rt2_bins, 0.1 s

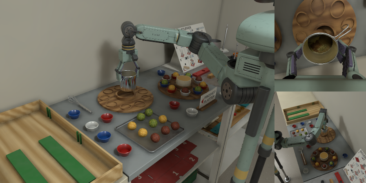R 765 95 942, 0 0 -100, 29 96 0, 90. Base. Camera -85 892 1445, 62 -64 -45, -71 -71 2

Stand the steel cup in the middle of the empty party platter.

0 126 133 127 128 128 129 85 128 128 128
